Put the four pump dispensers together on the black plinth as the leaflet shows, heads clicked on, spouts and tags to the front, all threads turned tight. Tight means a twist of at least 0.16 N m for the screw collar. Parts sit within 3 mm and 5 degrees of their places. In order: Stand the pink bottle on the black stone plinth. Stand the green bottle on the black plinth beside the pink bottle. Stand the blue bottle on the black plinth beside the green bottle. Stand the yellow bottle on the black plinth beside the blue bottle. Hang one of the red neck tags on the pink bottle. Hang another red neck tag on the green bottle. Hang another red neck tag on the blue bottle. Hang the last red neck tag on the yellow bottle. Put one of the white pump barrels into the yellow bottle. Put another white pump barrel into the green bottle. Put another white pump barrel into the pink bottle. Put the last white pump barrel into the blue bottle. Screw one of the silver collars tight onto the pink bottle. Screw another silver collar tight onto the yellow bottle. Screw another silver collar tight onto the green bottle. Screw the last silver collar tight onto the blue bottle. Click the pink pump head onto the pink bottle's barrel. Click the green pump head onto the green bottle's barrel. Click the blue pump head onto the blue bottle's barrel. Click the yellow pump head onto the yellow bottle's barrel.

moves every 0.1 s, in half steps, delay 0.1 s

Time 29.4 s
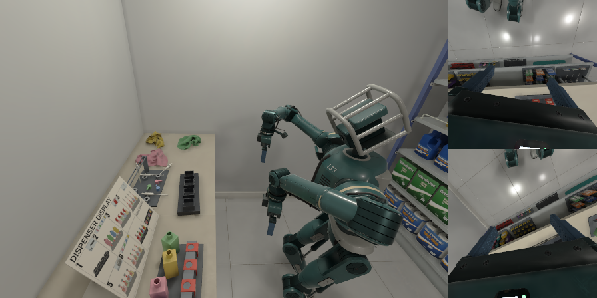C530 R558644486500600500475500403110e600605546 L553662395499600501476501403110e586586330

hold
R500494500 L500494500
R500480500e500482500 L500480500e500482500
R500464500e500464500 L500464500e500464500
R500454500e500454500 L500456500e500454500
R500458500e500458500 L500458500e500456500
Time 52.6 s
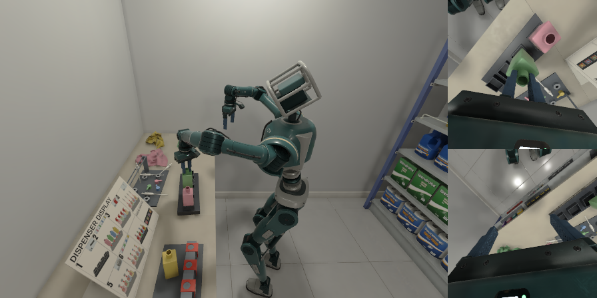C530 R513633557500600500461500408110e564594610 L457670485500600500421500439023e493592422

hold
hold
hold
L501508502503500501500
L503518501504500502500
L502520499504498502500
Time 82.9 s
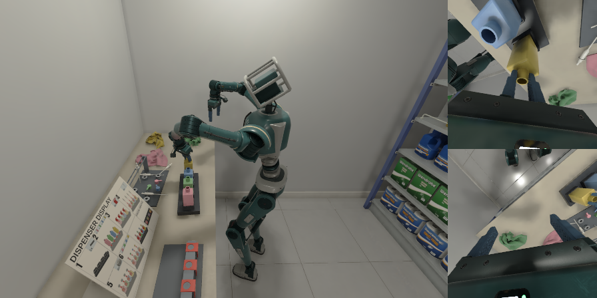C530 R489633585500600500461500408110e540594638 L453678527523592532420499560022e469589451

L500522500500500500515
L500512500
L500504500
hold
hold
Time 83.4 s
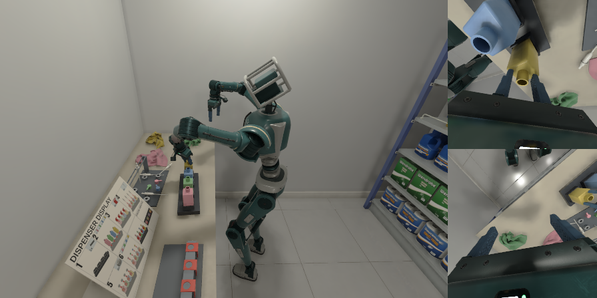C530 R489633585500600500461500408110e540594638 L453683527523592532420499560037e468592452

hold
L500482500
L500462500
L498444501
L500434500e516476485
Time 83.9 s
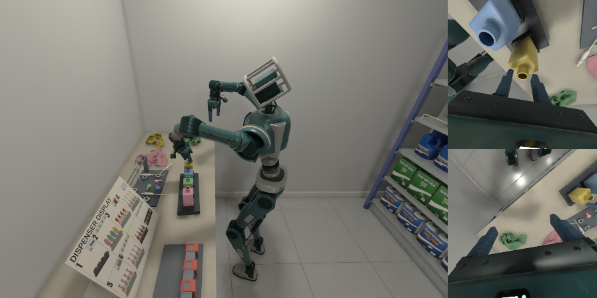C530 R489633585500600500461500408110e540594638 L453677527523592532420499560037e469589451

L500436500e516478485
L500450500e512482490
L501472502e507490496
L500490500
hold
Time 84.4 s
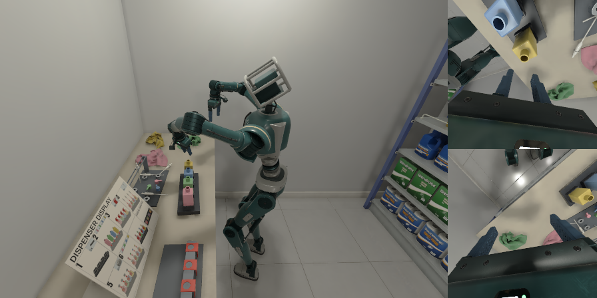C530 R489633585500600500461500408110e540594638 L453665527523592532420499560037e473584448

hold
B499501500
B492505500
B480512500
B467519501
B457525501
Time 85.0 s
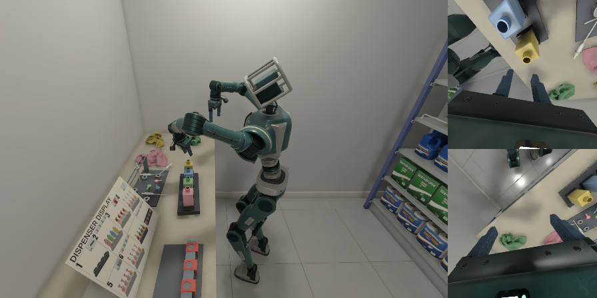C530 R491633582501600500461500408110e542594635 L455665524524592532420500560037e475584445

B452529501
L500500500 B452530500
B457526500
B466520500
B479512501
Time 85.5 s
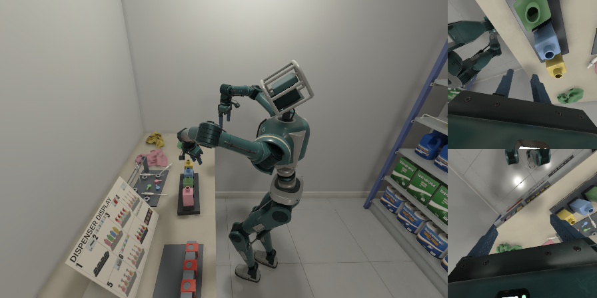C530 R508633559500600500461500408110e559594612 L472665501523592532420499560037e491584422

hold
hold
hold
hold
hold
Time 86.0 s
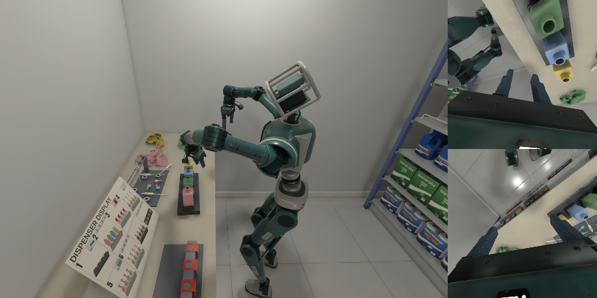C530 R511633555500600500461500408110e562594608 L475665496523592532420499560037e495584417

hold
hold
hold
hold
L503500475499502503500
L503500446500504504522
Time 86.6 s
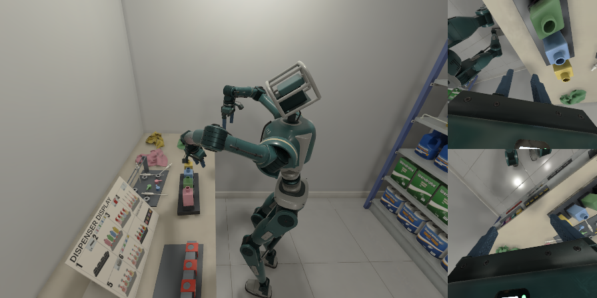C530 R512633554500600500461500408110e562594607 L475665496523592532420499560037e495584417

L504504417500508507500
L505512400496512509500
L507516391496514512500e544522413
L506516390496514512500e551534408
L506516390496516512500
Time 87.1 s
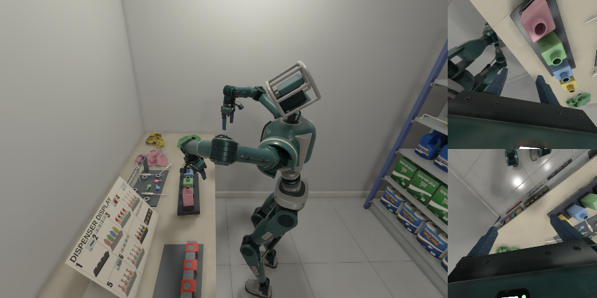C530 R512633554500600500461500408110e562594607 L476667471517594529426493567059e504586400

L506516390496516512500
L506516390494518513500
L507516391494518513500
L505514411494516513500e564626433
L504512436495514510500e545658459
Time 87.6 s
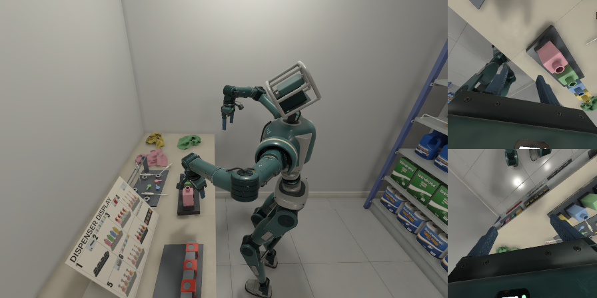C530 R512633554500600500461500408110e562594607 L477671445510597524437487576059e521603377

L501510445495512508500e536660486
L501512435493510507500e537640502
L503512415492514510500e550608504
L504514395491516513500e566570496
L504516384490518514500e572532487
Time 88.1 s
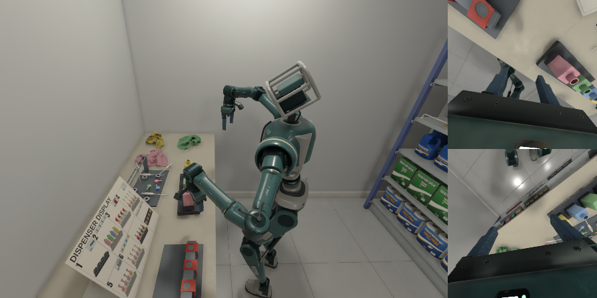C530 R512633554500600500461500408110e562594607 L477674424502598519449484585059e533641372

L505516381490518514500e572506483
L506514382490520514500e569498485
L504512384490520514500e560506493
L502514385489520512500
L502516385489518512500
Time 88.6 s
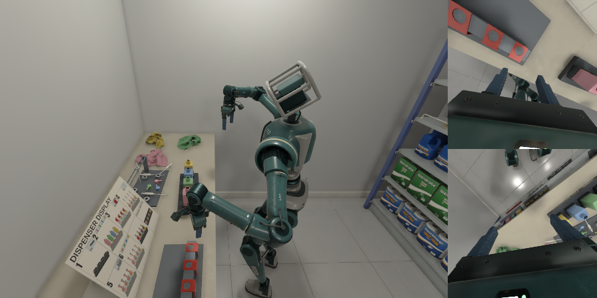C530 R512633554500600500461500408110e562594607 L478678394492599512467486593059e551646369

L503514386489518512500
L505514385489518512500
L505514385489518512500
L503514386489516509500
L503514386489514509500e506502501
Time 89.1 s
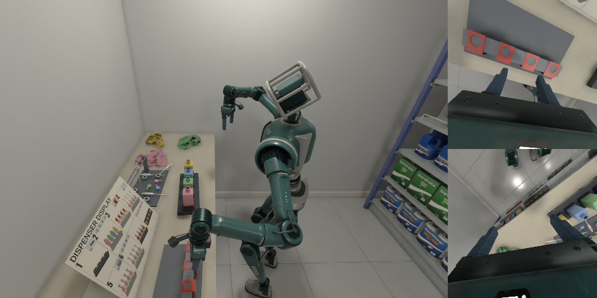C530 R512633554500600500461500408110e562594607 L479682364482598505484492598059e560650370

L505516388491514508500
L504522391491512508500
L503528404492510505500
L502534440493506504500
L501534471
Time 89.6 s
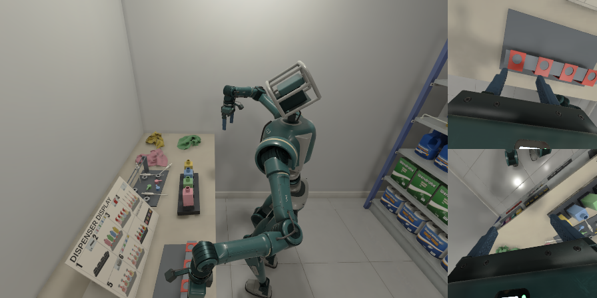C530 R512633554500600500461500408110e562594607 L480688338477597500495499600059e560649370

L501520490
hold
hold
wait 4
L498500501
L497500502
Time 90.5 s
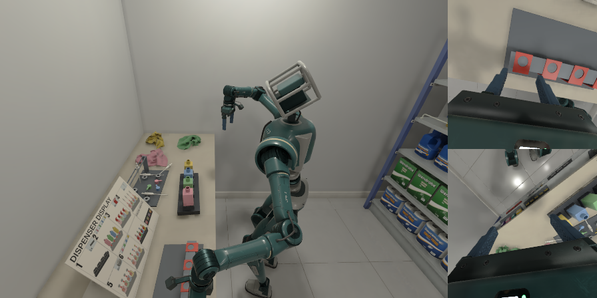C530 R512633554500600500461500408110e562594607 L480691336476597499495500600059e560650370

hold
hold
hold
L502516499499500503500
L502532496500500504500
L503542498500500504500
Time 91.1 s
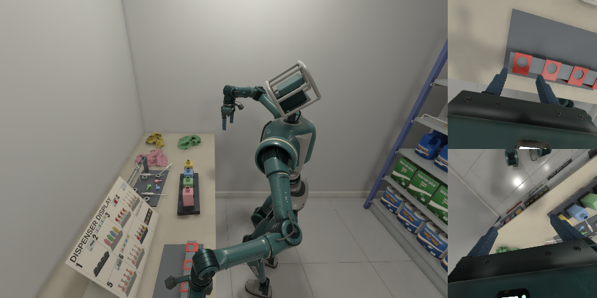C530 R512633554500600500461500408110e562594607 L480692336475597499495500600059e560650370

L502542499
L500534500
L500522500
hold
hold
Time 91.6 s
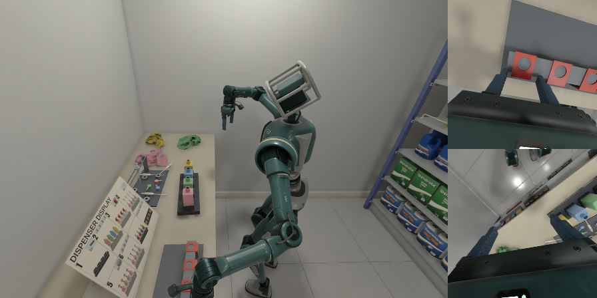C530 R512633554500600500461500408110e562594607 L480702335473596499495500600059e561653372

L500500500500500500476
hold
hold
hold
hold
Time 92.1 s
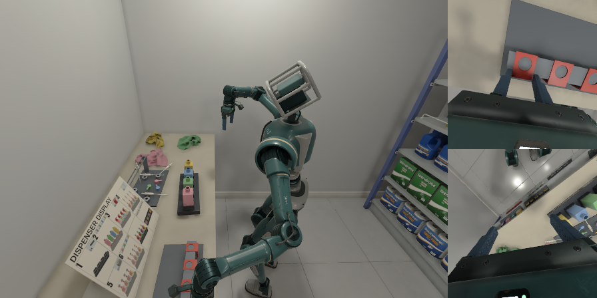C530 R512633554500600500461500408110e562594607 L480702335473596499495500600041e561653372

hold
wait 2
L500474507
L499446517
L498426542
L497422566
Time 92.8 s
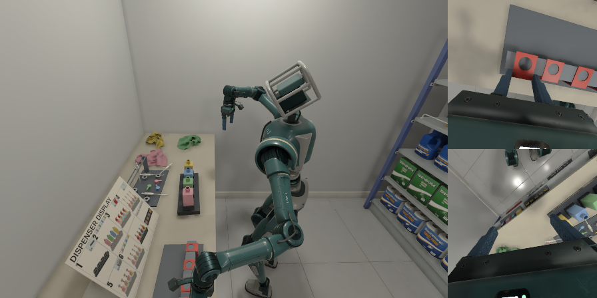C530 R512633554500600500461500408110e562594607 L480695338473596499495500600041e562652371

L498426582499498498500
L499432591e503504501
L497440596502498499500
L498450601
L497464606502498499500
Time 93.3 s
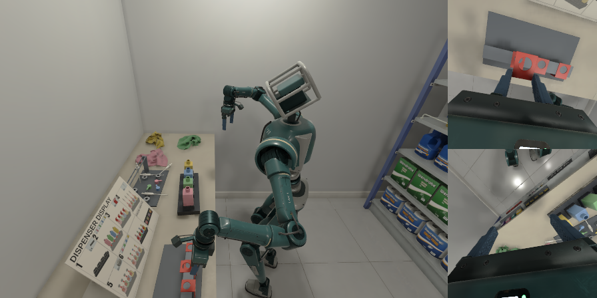C530 R512633554500600500461500408110e562594607 L480677361474596498494501600041e564652371

L497478614502496499500
L496488616
L496496616502498499500
L497500614502498499500
L498500615502498499500
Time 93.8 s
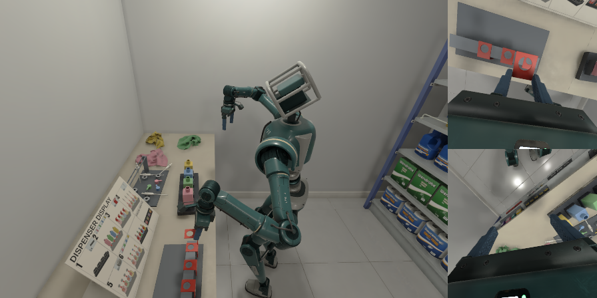C530 R512633554500600500461500408110e562594607 L479672391475597497491500600041e559651371

L496500616502498499500e446462489
L496498616500498500500
L498500615500498500500
L498500615503498501500
L495500615503498501500
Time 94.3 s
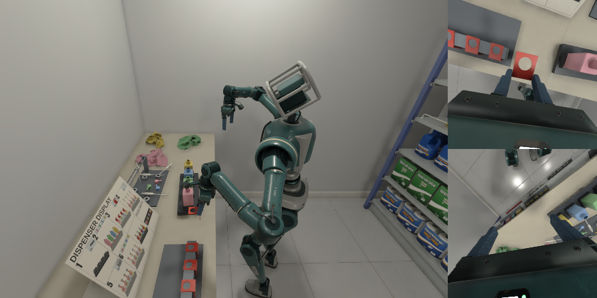C530 R512633554500600500461500408110e562594607 L479672421475597496489501599041e544640369

L494498613
L495498612500496500500e385342557
L495498612e388356585
L491502612
L482504606503498501500
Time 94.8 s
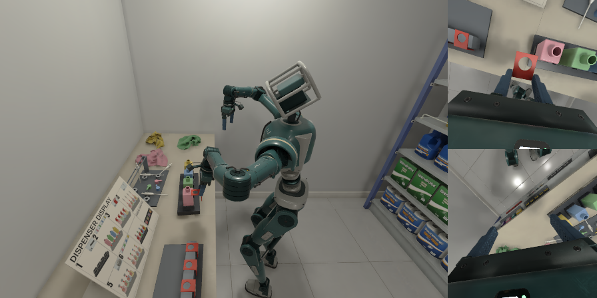C530 R512633554500600500461500408110e562594607 L478672451476597496487501599041e515605380

L472508572
L465512534
L473508510
hold
hold
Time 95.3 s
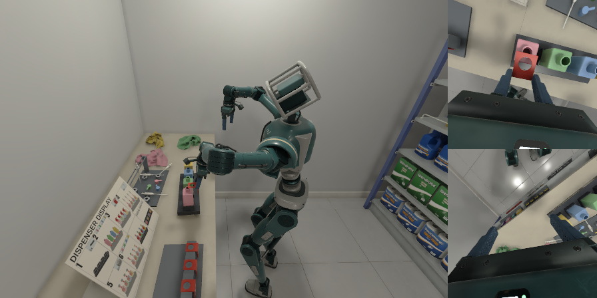C530 R512633554500600500461500408110e562594607 L473675464476597497486500599041e502594397

hold
hold
hold
hold
L486506497502498499500e499498503
L473510496502496499500e498488508
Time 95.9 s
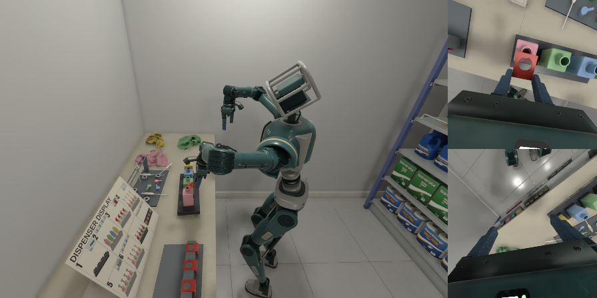C530 R512633554500600500461500408110e562594607 L473675464476597497487500599041e502594397

L472510497502496499500e496490509
L479508497
L489506498500498500500
hold
L500504500
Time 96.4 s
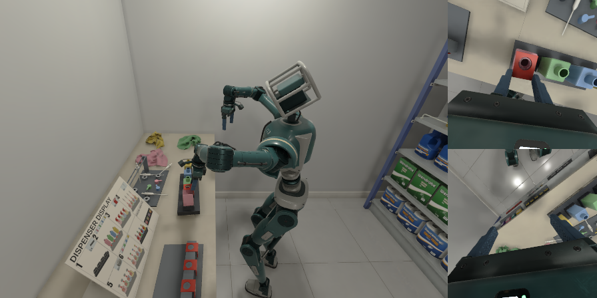C530 R512633554500600500461500408110e562594607 L467677463477597497484499599041e501593399

L501508502
L500512500
L500510500
L500506500
hold
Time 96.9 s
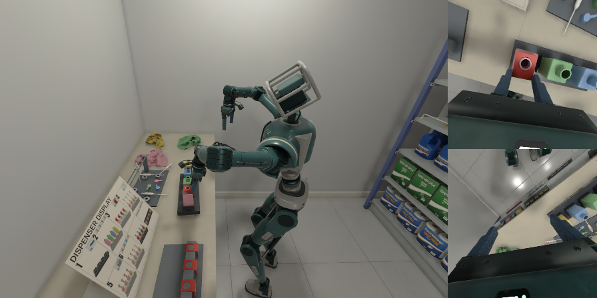C530 R512633554500600500461500408110e562594607 L467679463477597497484499599041e500593400

hold
hold
L500512500
L502520499e495496510
L500522500e494492513
L498516501501500502510e496492512
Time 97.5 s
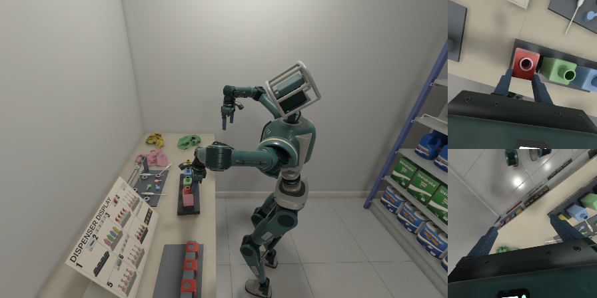C530 R512633554500600500461500408110e562594607 L467682463477597497484499599041e499593401

L500510500500500500503e497496507
Le499496503
L500496500
L500492500500500500512
hold
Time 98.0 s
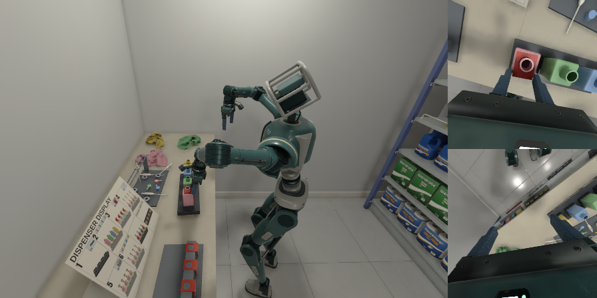C530 R512633554500600500461500408110e562594607 L467683463477597497484499599044e499592403

hold
hold
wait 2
L502474496
L502450485
L505454449501502502500
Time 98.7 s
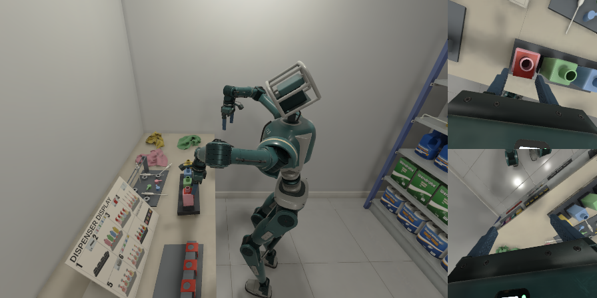C530 R511633554500600500461500408110e562594607 L467681463477597497484499599056e500591401

L512476411501502502504
L515498393501502502500
L515508393499504503500e590616395
L514514406e589654413
L512514421498504501500e581674448
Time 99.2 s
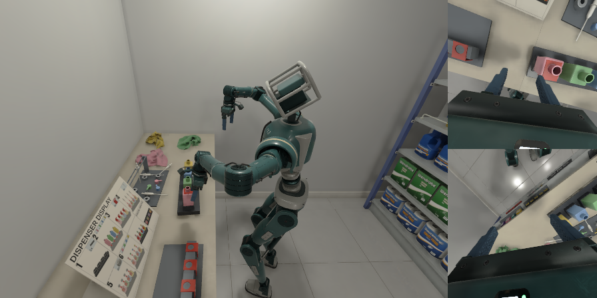C530 R512633554500600500461500408110e562594607 L469674441474597498486498599060e519605377

L508512424498504504500e583660473
L510512411498504504500
L514514392498502504500
L512516385498502504500
L513516383496502505500
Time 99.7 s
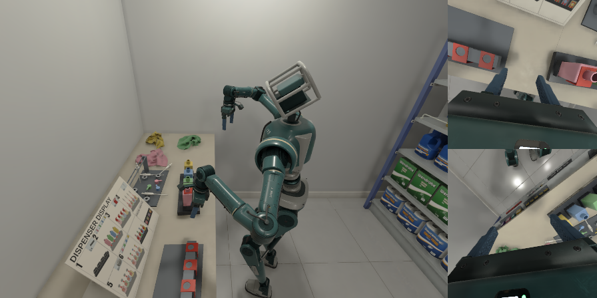C530 R512633554500600500461500408110e562594607 L472677418471596500489497599060e543646371

L513514383496502505500
L514514384496504505500
L512514385
L512514385498502504500
L512514385498502504500
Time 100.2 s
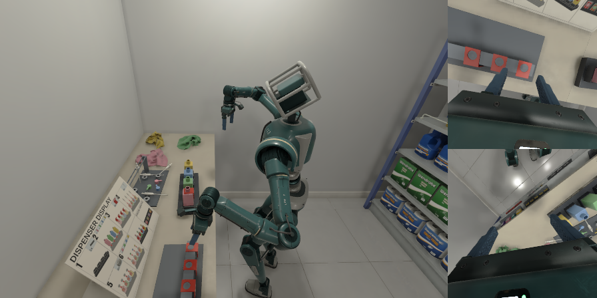C530 R512633554500600500461500408110e562594607 L475681388466594499492498600060e562657374

L511514386498504504500
L511520391498504504500e514510508
L511528403498502504500
L507536434
L503536467
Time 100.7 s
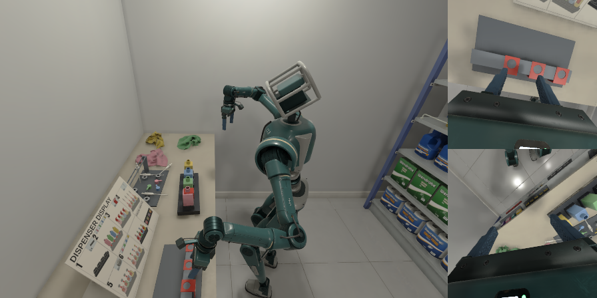C530 R512633554500600500461500408110e562594607 L478686359463593499496499600060e568660376

L501522490
hold
hold
L500500500
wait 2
L505516497499500503500
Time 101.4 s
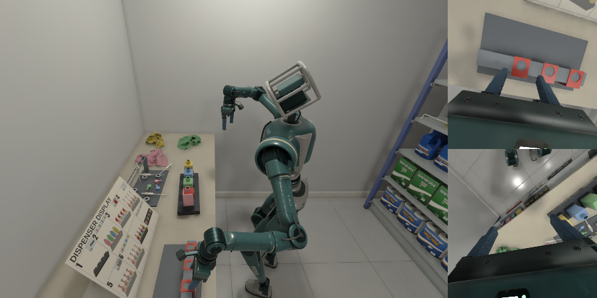C530 R512633554500600500461500408110e562594607 L478691355463593498495500600060e569660376

L510532496
L510544496499500503500
L504544500
L501536502
L498522501
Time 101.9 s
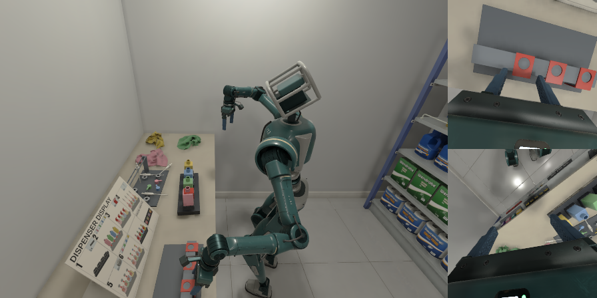C530 R512633554500600500461500408110e562594607 L480699354461592498495500600060e572663378

L500512500
hold
hold
L500500500500500500475
hold
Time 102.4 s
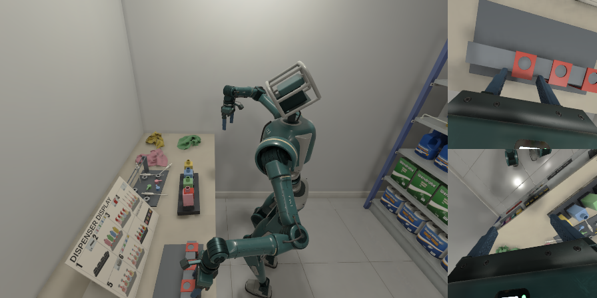C530 R512633554500600500461500408110e562594607 L480702354461592498495500600060e572664379

hold
hold
hold
hold
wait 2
L499472506
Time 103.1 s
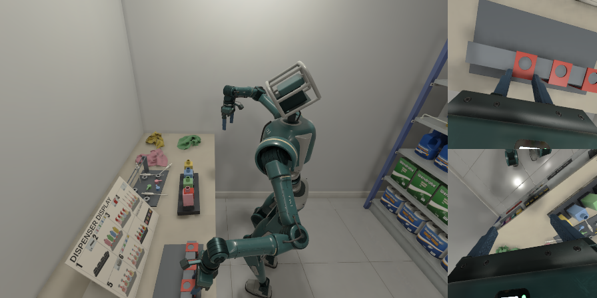C530 R512633554500600500461500408110e562594607 L480702354461592498495500600041e572664379

L499444513
L497422533
L497416554500498500500
L496414569
L496416576502498499500
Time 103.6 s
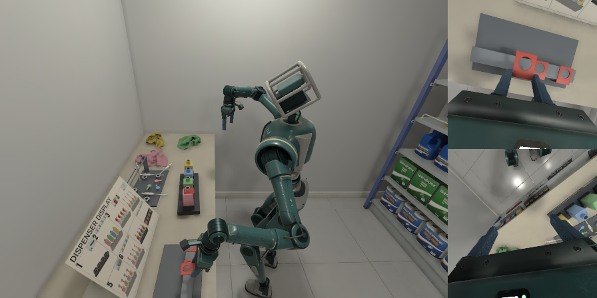C530 R512633554500600500461500408110e562594607 L479685363461592497494501600041e571661377

L496420579
L495426581500498500500
L496436590500498500500e463474483
L495450600e464460478
L497472606502498499500e459460481
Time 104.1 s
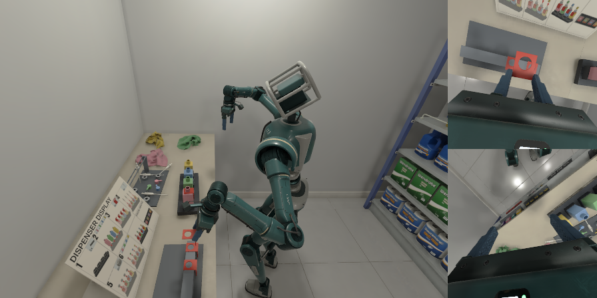C530 R512633554500600500461500408110e562594607 L479666386461592497493500600041e564656373

L496488609
L494496610500498500500
L493496611500498500500
L494498613
L494498613503498501500
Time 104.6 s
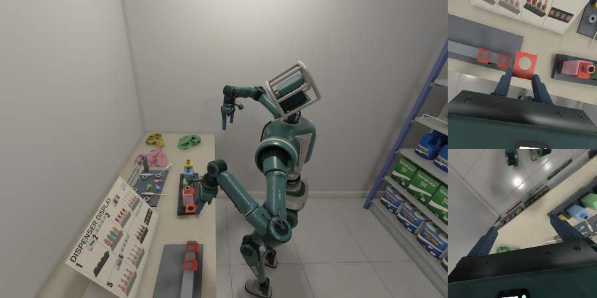C530 R512633554500600500461500408110e562594607 L478664415462592496491501600041e550645369

L494500613
L493500611502498499500
L493500611500498500500
L494500610e395352569
L494506610503498501500e400378597
